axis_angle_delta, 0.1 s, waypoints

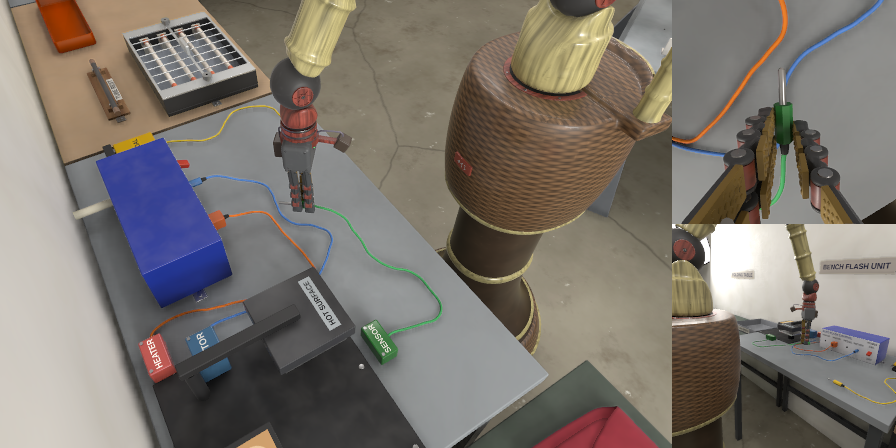R 574 -35 84, 1 0 -100, -52 -85 0, 15. Base. Camera 787 594 802, -26 -58 -77, -91 42 -1

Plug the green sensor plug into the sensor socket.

position: 1.6 0.3 0.0; rotation: -0.06 -0.05 1.00 6.0; gripper: 0.7
base: 0.1 0.0 0.0
